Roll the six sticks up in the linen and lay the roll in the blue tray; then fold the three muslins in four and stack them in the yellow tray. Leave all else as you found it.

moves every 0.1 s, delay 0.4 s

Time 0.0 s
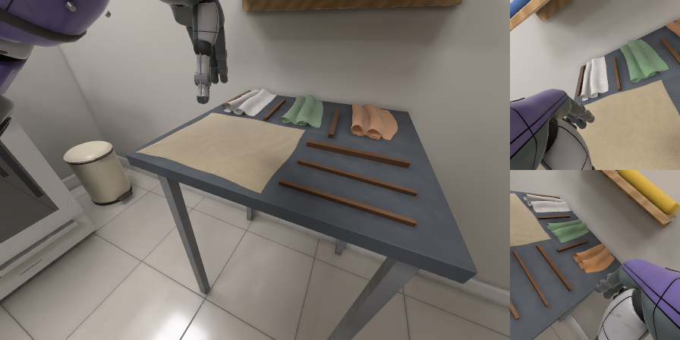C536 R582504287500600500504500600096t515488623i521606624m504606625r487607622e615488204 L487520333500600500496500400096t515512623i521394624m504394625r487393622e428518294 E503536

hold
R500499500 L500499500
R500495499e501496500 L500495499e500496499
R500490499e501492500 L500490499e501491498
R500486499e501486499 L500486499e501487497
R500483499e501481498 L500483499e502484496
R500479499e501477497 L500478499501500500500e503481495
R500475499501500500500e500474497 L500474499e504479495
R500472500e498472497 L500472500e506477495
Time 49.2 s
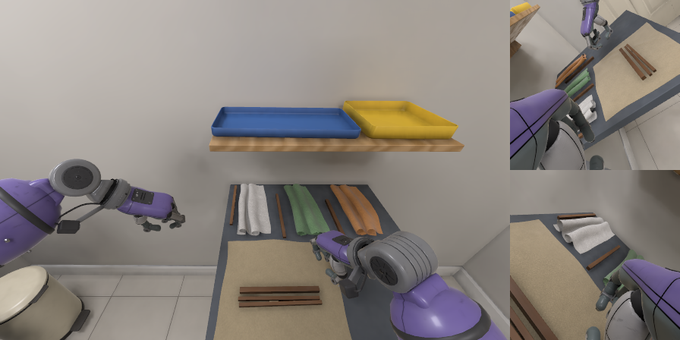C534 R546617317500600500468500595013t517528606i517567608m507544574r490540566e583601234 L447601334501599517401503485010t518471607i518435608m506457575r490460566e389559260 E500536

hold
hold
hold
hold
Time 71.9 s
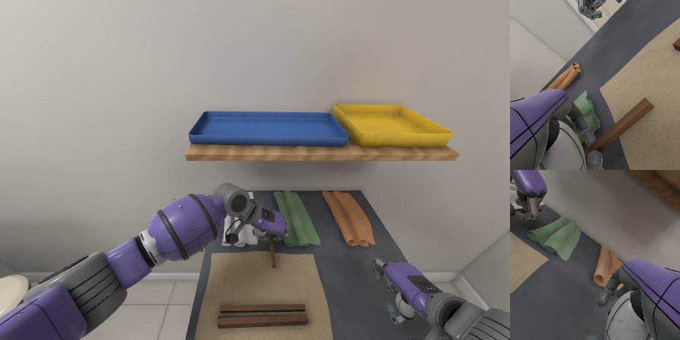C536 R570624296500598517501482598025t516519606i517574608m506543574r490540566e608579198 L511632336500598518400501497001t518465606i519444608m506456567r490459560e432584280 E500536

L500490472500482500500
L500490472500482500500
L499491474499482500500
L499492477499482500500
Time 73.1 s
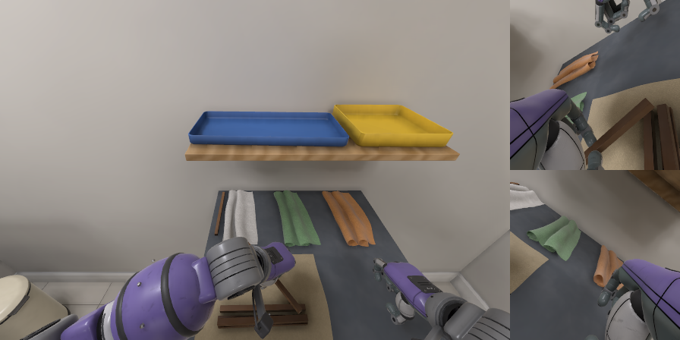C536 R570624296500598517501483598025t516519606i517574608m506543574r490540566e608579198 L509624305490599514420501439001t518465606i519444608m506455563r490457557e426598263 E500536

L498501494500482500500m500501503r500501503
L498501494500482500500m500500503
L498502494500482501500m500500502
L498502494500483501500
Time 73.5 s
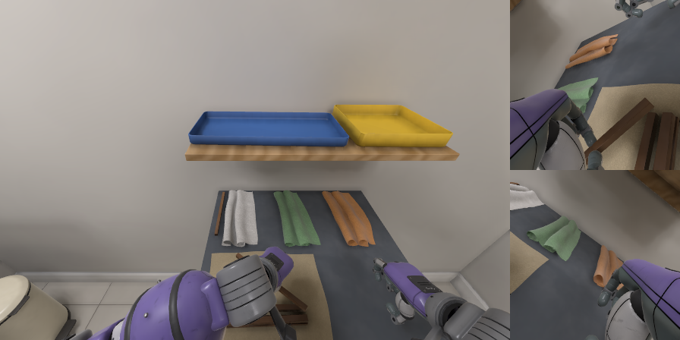C536 R570624296500598518501482598025t516519606i517574608m506543574r490540566e608579199 L508625303487599511439501421001t518465606i519444608m506455563r490457557e431602259 E500536

L498501494500482500500
L498502494500482500500
L497502495500482501500e515504496
L498503494500483501500e514503496
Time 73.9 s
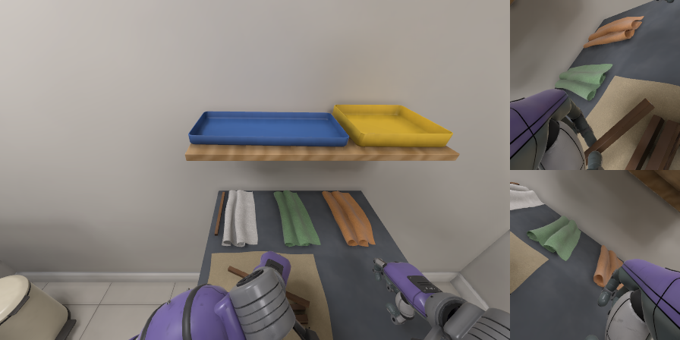C536 R570624296500598517501483598025t516519606i517574608m506543574r490540566e608579198 L507625300485599507461501408001t517466606i519444608m506456567r490458560e437605256 E500536

L498505493500487500500
L499508492500492500500
L499509493
L500508495
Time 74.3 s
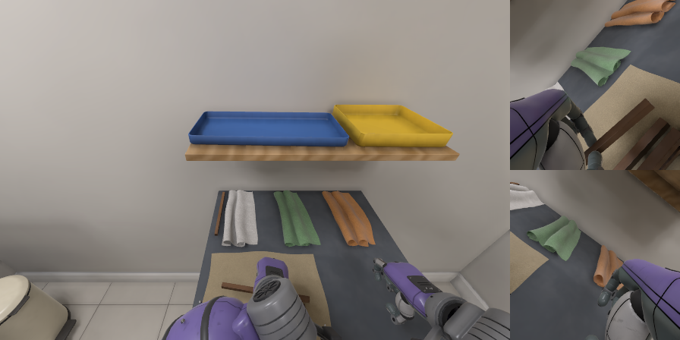C536 R570624296500598517501483598025t516519606i517574608m506543574r490540566e608579198 L506626297483599503486500401001t517466606i519444608m506456567r490458560e444608253 E500536

L500505497
hold
hold
hold
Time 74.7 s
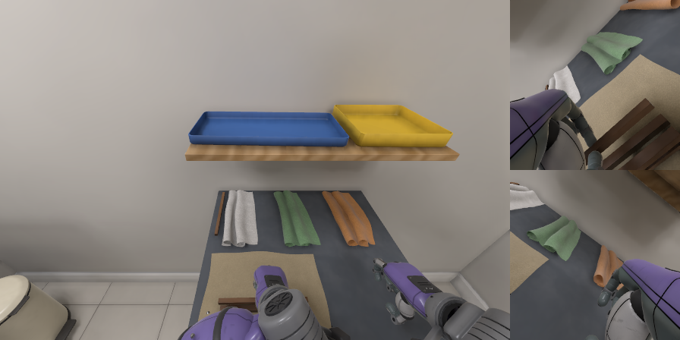C536 R570624296500598517501483598025t516519606i517574608m506543574r490540566e608579198 L505629294483599501500501400001t517466606i519444608m506456567r490458560e446609250 E500536

L500501500500499500500
L500503500
L500506500
L500507501
L500508501
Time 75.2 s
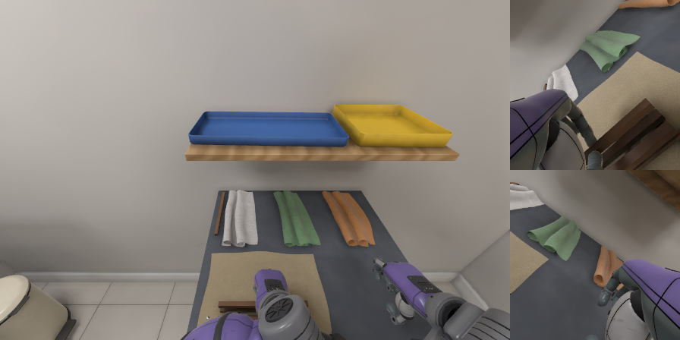C536 R570624296500598517501483598025t516519606i517574608m506543574r490540566e608579198 L505630293483599501500501400001t517466606i519444608m506456567r490458560e446609249 E500536

L500507501
L500506500
L500504500
L500503500
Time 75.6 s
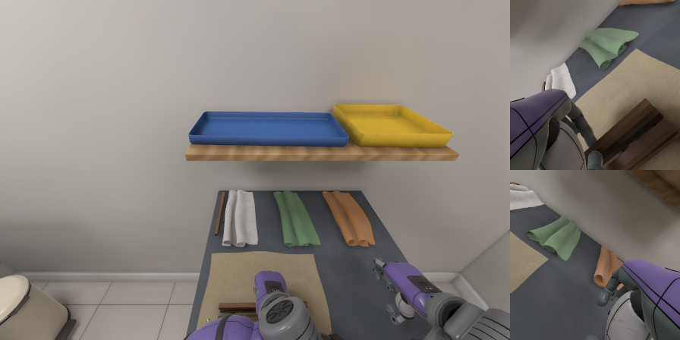C536 R570624296500598517501483598025t516519606i517574608m506543574r490540566e608579198 L505632294483599501500501400001t517466606i519444608m506456567r490458560e445610248 E500536

hold
hold
Lt501497499i501504497
Li501505497m500500499r500500499
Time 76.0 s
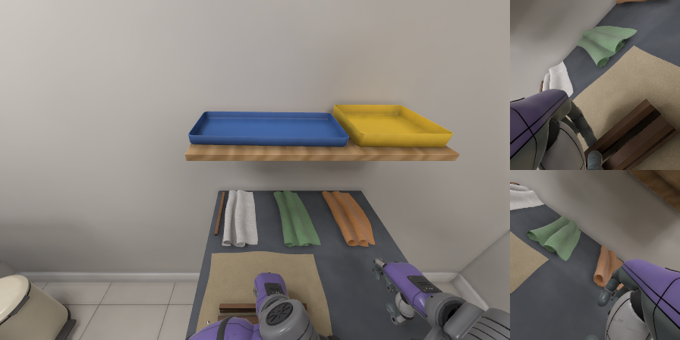C536 R570624296500598518501482598025t516519606i517574608m506543574r490540566e608579198 L506635294483599501500501400001t517466606i519444608m506456567r490458560e445610247 E500536

Li501504498
Lt500499500i500502499
Lt500501500i500499500m500500501r500500501
Lt500502500r500500501
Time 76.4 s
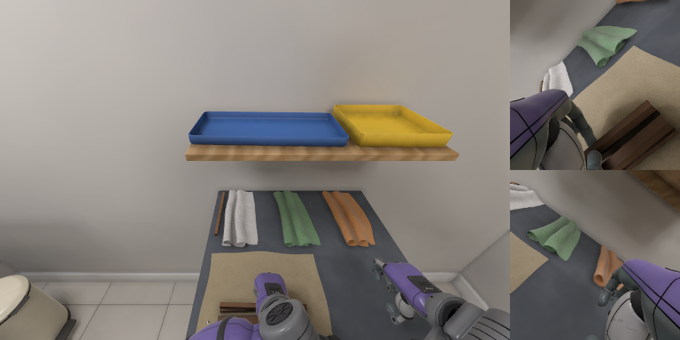C536 R570624296500598517501483598025t516519606i517574608m506543574r490540566e608579199 L506635294483599501500501400000t517465606i519444608m506456567r490458560e445610247 E500536

Lt500503501i500498500
Lt500503501i499498500
Lt500505502i499496500
Lt500506502
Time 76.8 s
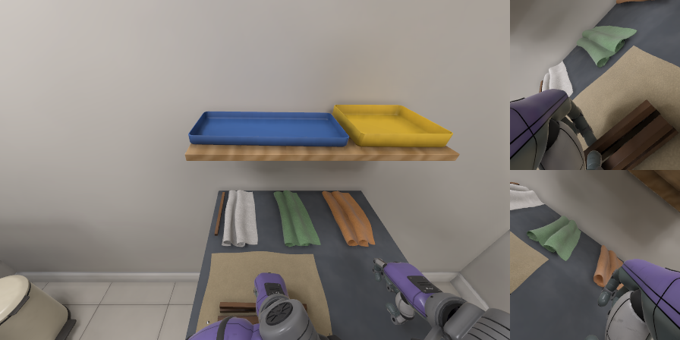C536 R570624296500598517501483598025t516519606i517574608m506543574r490540566e608579198 L506635294483599501500501400001t517466605i518443608m507456567r490458559e445610247 E500536

Lt500505501
Lt500504501
hold
Lt501502501
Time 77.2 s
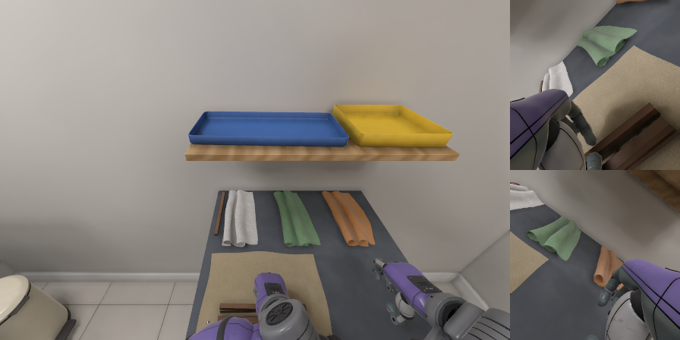C536 R570624296500598517501483598025t516519606i517574608m506543574r490540566e608579198 L506635294483599501500501400006t517468605i518439608m507456568r490458560e445610247 E500536

hold
hold
Lt501501500
hold
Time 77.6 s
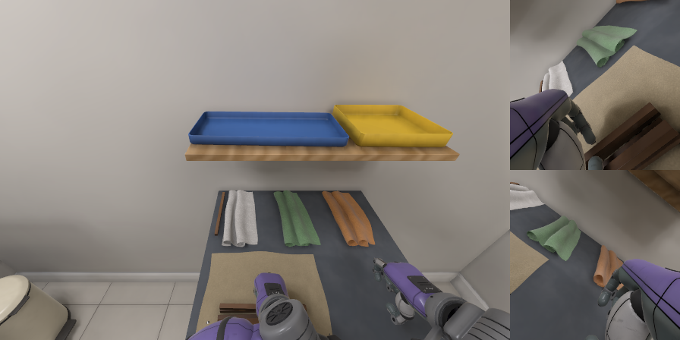C536 R570624296500598517501483598025t516519606i517574608m506543574r490540566e608579199 L506635294483599501500501400010t516472606i518438608m506456568r490458560e445610247 E500536

L500498500
L500494500
L500489500t500500501
L499485501t500497500i500499500m500500503r500501503
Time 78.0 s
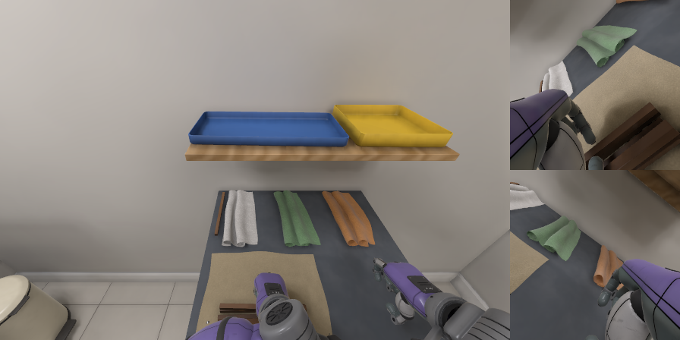C536 R570624296500598517501483598025t516519606i517574608m506543574r490540566e608579198 L506635294483599500500501400010t517472606i518438608m507456568r490458560e445610247 E500536

L497485503500503500500m500500505r500501504
L493487505501509499500t500498500m500500505r500501505e485495509
L487492507501514499500i500499500
L484495510501517498500m500500502
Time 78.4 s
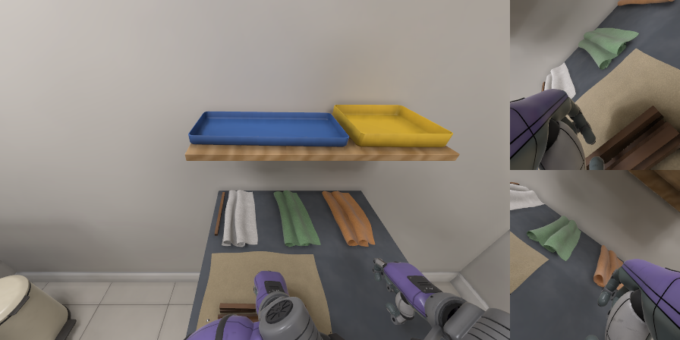C536 R570624296500598517501483598025t516519606i517574608m506543574r490540566e608579198 L505632294483599501500501400010t517472606i518438608m506456568r490458560e445610248 E500536

L483496510500518498500r500500501
L483496511501518498500
L483496511501518498500
L483496511501518498500
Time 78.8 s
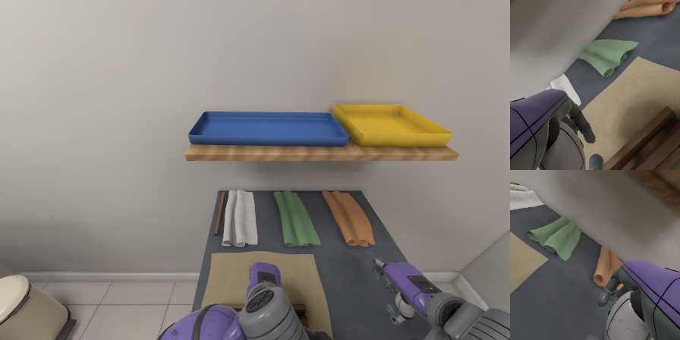C536 R570624296500598518501482598025t516519606i517574608m506543574r490540566e608579198 L502627296484599504486502401008t517470606i518437608m507456573r490460565e440608251 E500536

L483496511501518497500
L483497511501518497500
L482496511501519498500
L483496510501519498500e465474503
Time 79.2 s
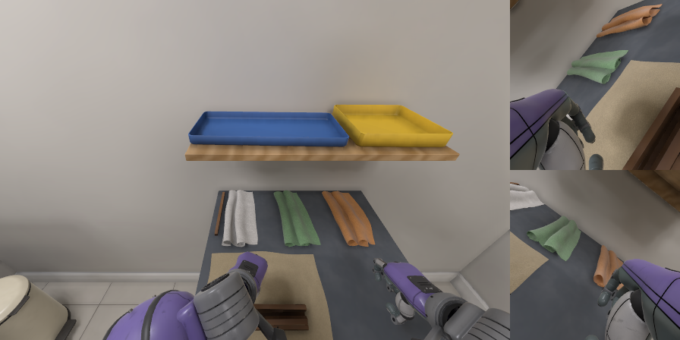C536 R570624296500598518501482598025t516519606i517574608m506543574r490540566e608579198 L495625301489599509460504408008t517470606i518436608m507456574r490460566e425604252 E500536

L483497511500518498500
L483498512500518498500
L483499513501518499500
L484502514501518501500
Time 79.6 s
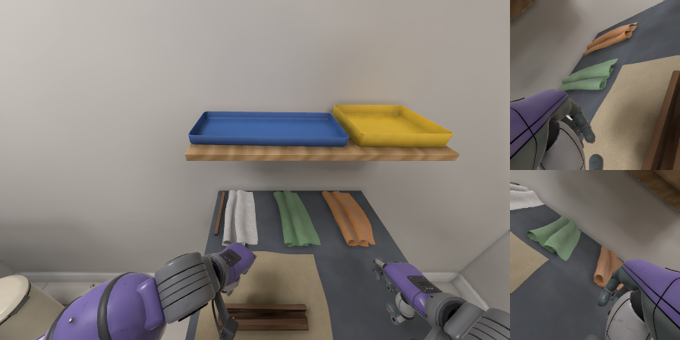C536 R570624296500598518501482598025t516519606i517574608m506543574r490540566e608579198 L488624306494599513437507422008t517470606i518436608m507456574r490460566e410596252 E500536

L485504516501519502500
L485505516500518502500
L484504517500518503500
L485504516501518503500
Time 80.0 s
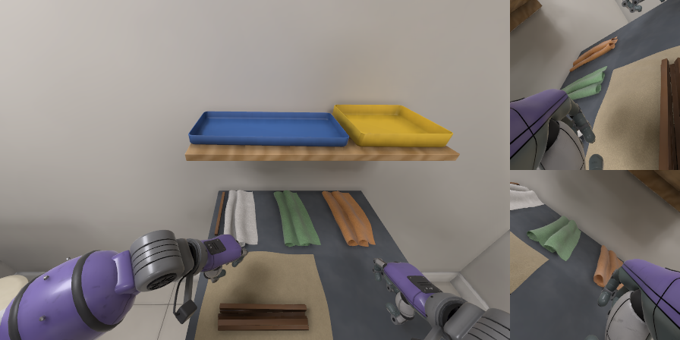C536 R570624296500598518501482598025t516519606i517574608m506543574r490540566e608579198 L481623311499599515419508442008t517470606i518436608m507456574r490460566e398585254 E500536

L486504516501518503500
L485505516501519503500
L486505517501519503500
L486505517501517502500
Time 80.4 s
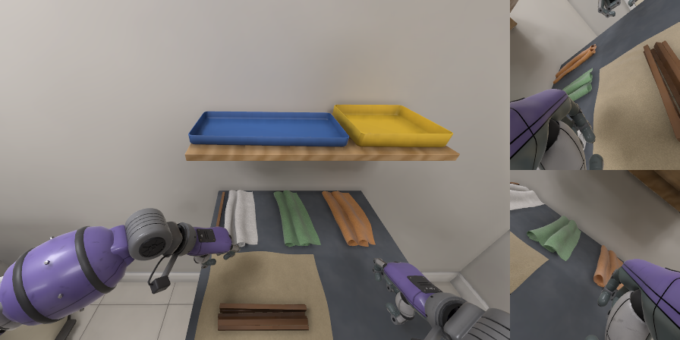C536 R570624296501598517501483598025t516519606i517574608m506543574r490540566e608579198 L475625318499599515407505465008t517470606i518436608m507456574r490460566e394578258 E500536

L490506519500513502500
L494507522500508501500
L498509525500504501500
L499510525
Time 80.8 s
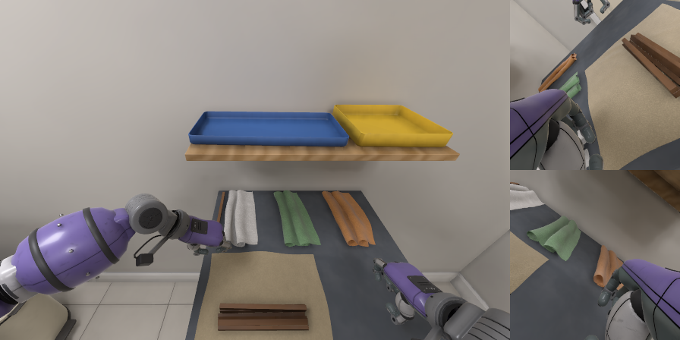C536 R570624296501598517501483598025t516519606i517574608m506543574r490540566e608579198 L469627325500599517400502491008t517470606i518436608m507456574r490460566e395575262 E500536

L500508523
L500506518
L500504512
hold
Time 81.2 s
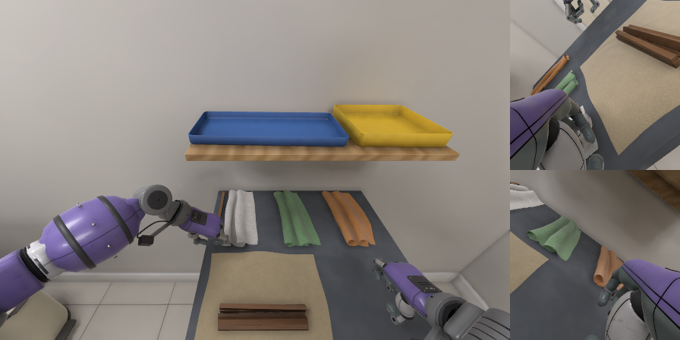C536 R570624296501598517501483598025t516519606i517574608m506543574r490540566e608579198 L467630334501599517400500501008t517470606i518436608m507456574r490460566e401575268 E500536

hold
L500499501
L500499506
L500498513
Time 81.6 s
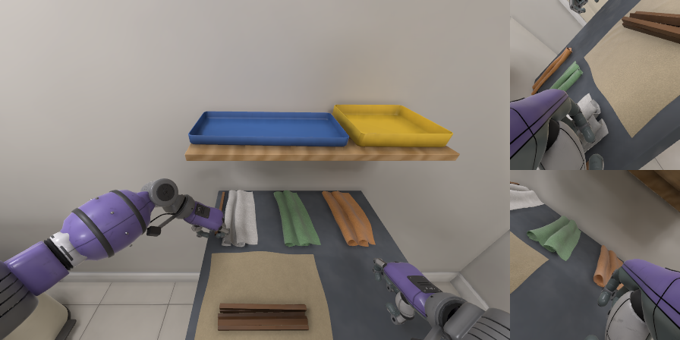C536 R570624296501598517501483598025t516519606i517574608m506543574r490540566e608579198 L467633341500599517400500501008t517470606i518436608m507456574r490460566e407576273 E500536

L499496522
L500495528
L500497530
L500499529
L500501526
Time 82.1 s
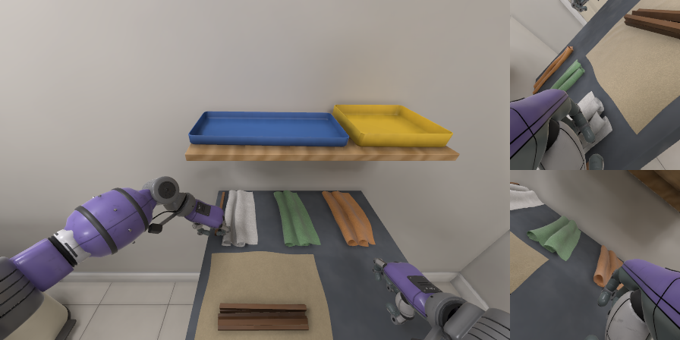C536 R570624296500598518501482598025t516519606i517574608m506543574r490540566e608579199 L467632343500599517400500501008t517470606i518436608m507456574r490460566e409576275 E500536

L501504524
L501507518
L501508512
L500509505
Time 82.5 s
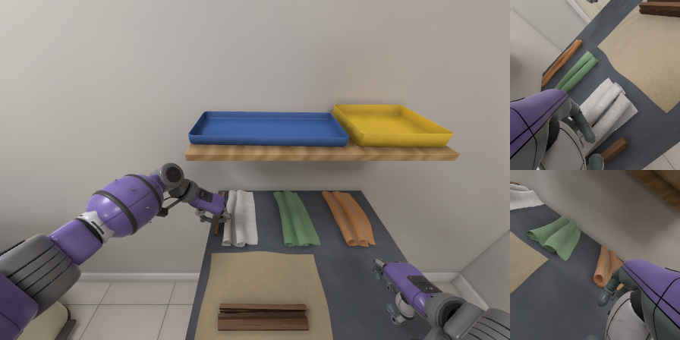C536 R570624296501598517501483598025t516519606i517574608m506543574r490540566e608579198 L467631355500599517400500501008t517470606i518436608m507456574r490460566e419573283 E500536

L500510502
L500511500
L500510500
L500508500
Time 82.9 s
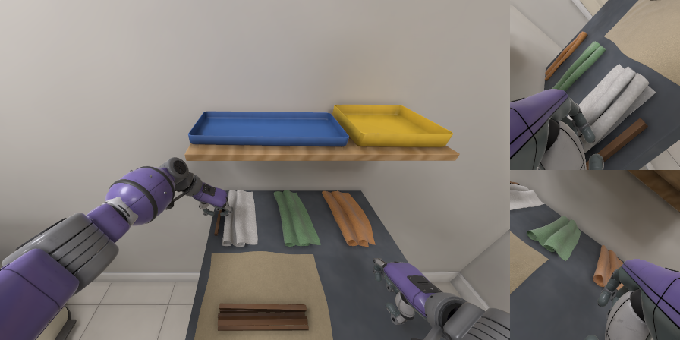C536 R570624296501598517501483598025t516519606i517574608m506543574r490540566e608579198 L467633363500599517400500501008t517470606i518436608m507456574r490460566e431570289 E500536

L500506500
hold
hold
Li500499500
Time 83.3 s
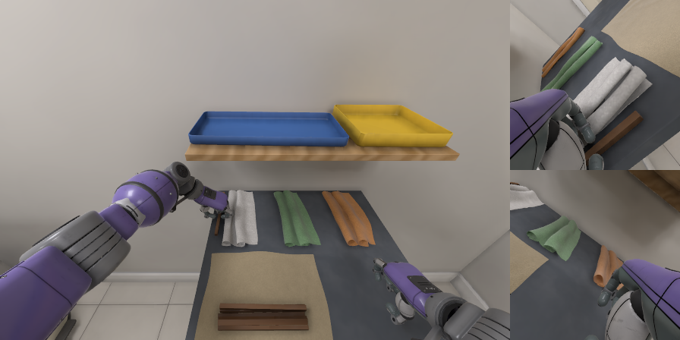C536 R570624296500598517501483598025t516519606i517574608m506543574r490540566e608579198 L467638363500599517400500501008t517470606i518436608m507456574r490460566e435570290 E500536

hold
L500501500t500498500i500503500
Lt500495500i500505500
hold
Li501505500
Li501504500
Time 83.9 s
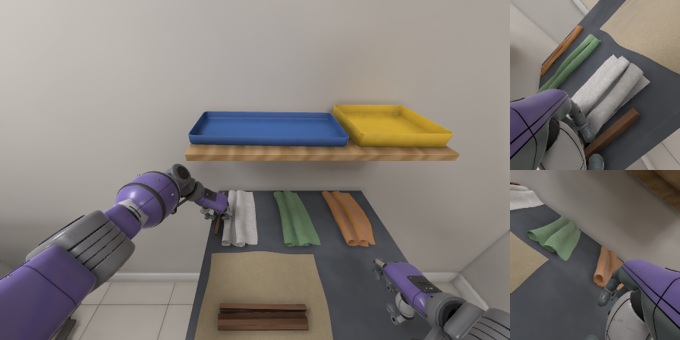C536 R570624296500598517501483598025t516519606i517574608m506543574r490540566e608579198 L467639363500599517400500501008t517470606i518436608m507456574r490460566e436570290 E500536

Lt500501500i500500501
Lt500500499i500502499
Lt500496498i500505498m500500497r500500497
Lt501495498i501506498
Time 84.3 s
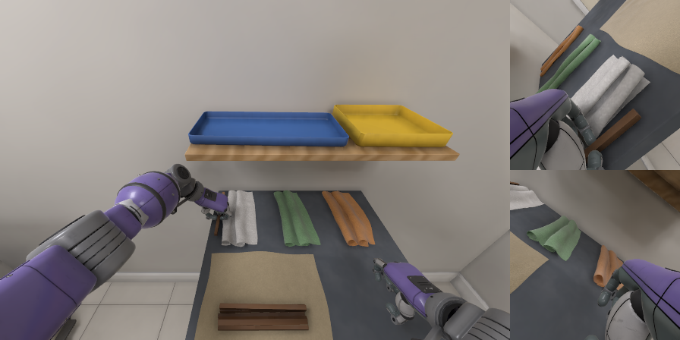C536 R570624296500598517501483598025t516519606i517574608m506543574r490540566e608579199 L467639363500599517400500501002t518465606i518441607m507456574r490460566e436570290 E500536

Lm500500497r500500497
Lt501495498i501505498m500500497r500500497
Lm500500497
Lm500500497r500500497
Lm500500497r500499497
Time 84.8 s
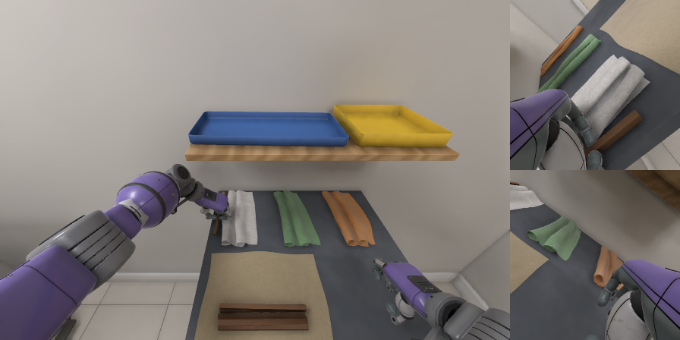C536 R570624296500598517501482598025t516519606i517574608m506543574r490540566e608579198 L467639363500599517400500501000t517465606i519444607m507456572r490460564e436570290 E500536

hold
Lm500500497r500499497
hold
hold
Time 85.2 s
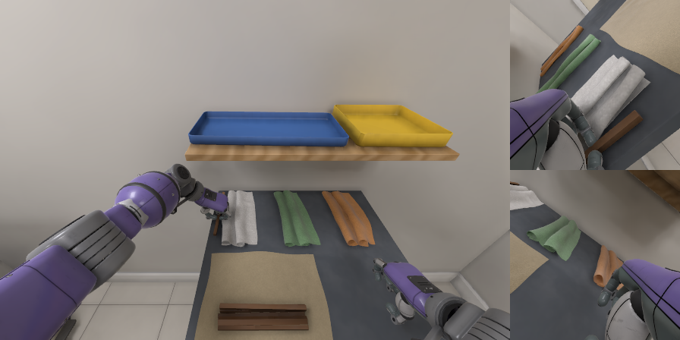C536 R570624296500598518501482598025t516519606i517574608m506543574r490540566e608579199 L467639363500599517400500501000t518465606i519444607m507456568r490460560e436570290 E500536

L500499500m500499498r500499499
L499497500
L499494500
L499492500
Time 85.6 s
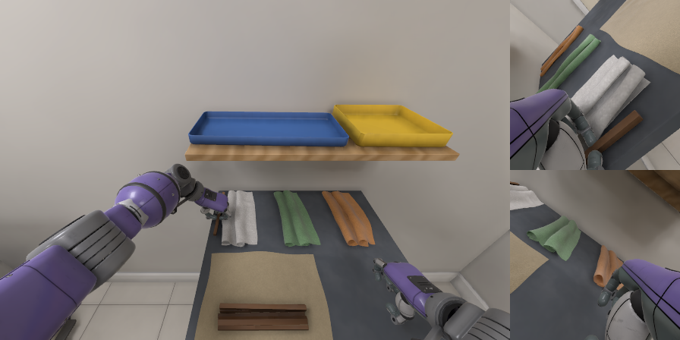C536 R570624296500598518501482598025t516519606i517574608m506543574r490540566e608579199 L467639363500599517400500501000t518465606i519444607m507456565r490458557e436570290 E500536

L499490499
L499489496
L498488489e471503490
L498486483e465504486
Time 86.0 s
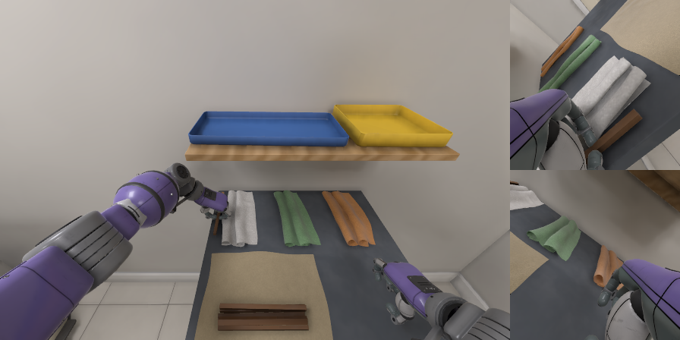C536 R570624296500598517501483598025t516519606i517574608m506543574r490540566e608579198 L467638363500599517400500501001t518465606i519444608m507455563r490457556e435570289 E500536

L498488483e471503487
L499490487e482502490
Le491501494
L500499498
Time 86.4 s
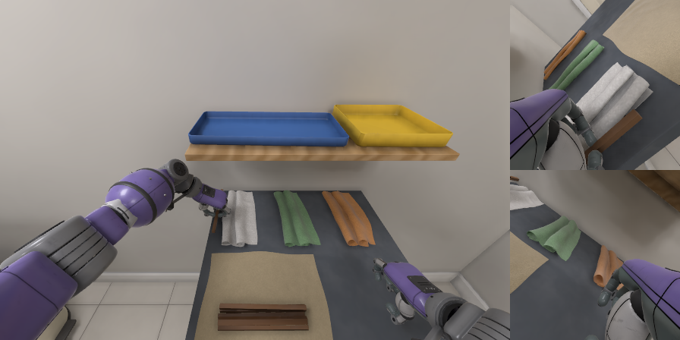C536 R570624296500598517501482598025t516519606i517574608m506543574r490540566e608579198 L467634362500598517400500501001t518465606i519444608m507455563r490457556e428571287 E500536

hold
hold
L502498492
L504497482
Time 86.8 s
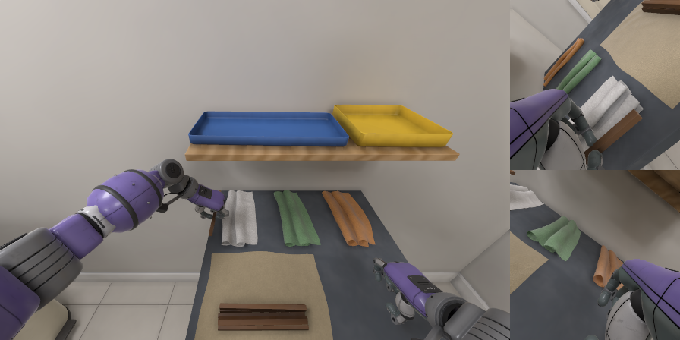C536 R570624296500598518501482598025t516519606i517574608m506543574r490540566e608579199 L466629356500598518400500501001t518465606i519444608m507455563r490457556e418572283 E500536

L506496471
L507495464
L509494460
L509494460
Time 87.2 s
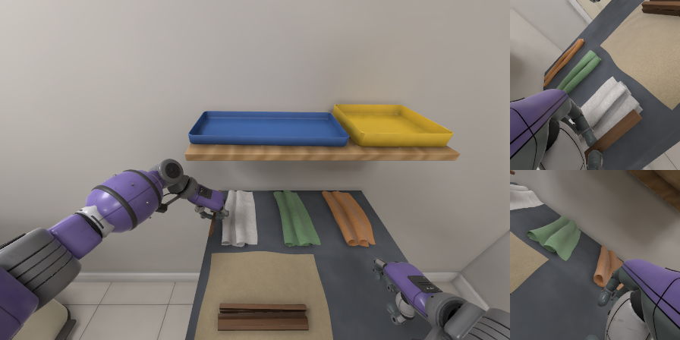C536 R570624296500598517501483598025t516519606i517574608m506543574r490540566e608579198 L466629355500599517400500501001t518465606i519444608m507455563r490457556e417572282 E500536

L511494463500497499500e479498481
L513496468500493499500
L517498474499489500500
L520499478499485500500
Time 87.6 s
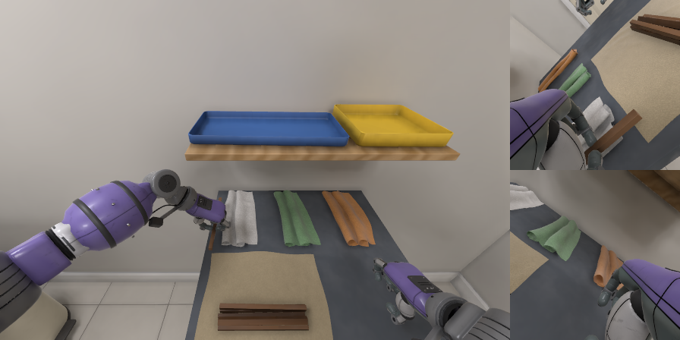C536 R570623296500598518501482598025t516519606i517574608m506543574r490540566e608579198 L469627341500598518400499501001t518465606i519444608m507455563r490457556e407574274 E500536

L522499481499482500500
L522499482500482499500
L522499482500482499500
L522499482500482500500
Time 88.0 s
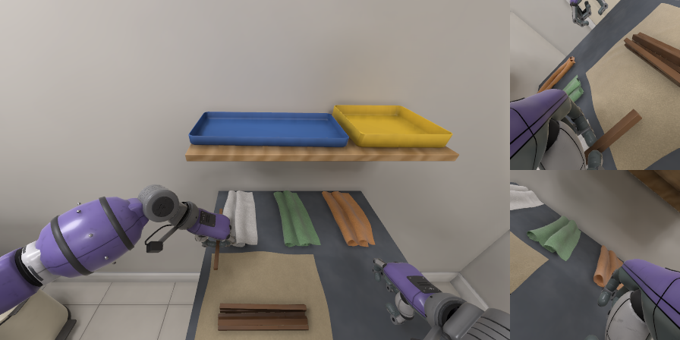C536 R570624296500598518501482598025t516519606i517574608m506543574r490540566e608580199 L474625327498598518400500492001t518465606i519444608m507455563r490457556e400574267 E500536

L522499482500481500500
L522499482500481500500
L521499482500481500500
L522499482500482500500
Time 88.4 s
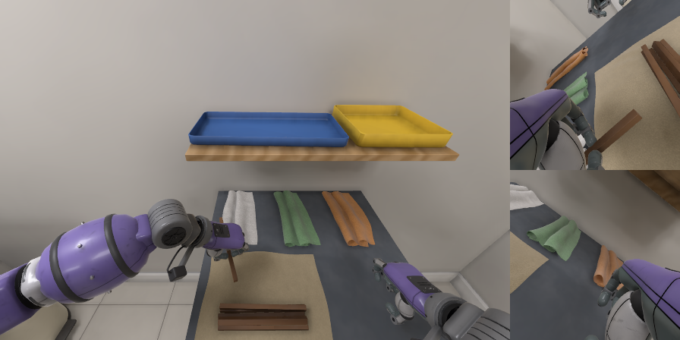C536 R570624296500598517501483598025t516519606i517574608m506543574r490540566e608580198 L483625319494598516406500467001t518465606i519444608m507455563r490457556e401578265 E500536

L521499482500482500500
L520500483500482500500e529519501
L517501485500481500500e529517501
L514501488500482500500
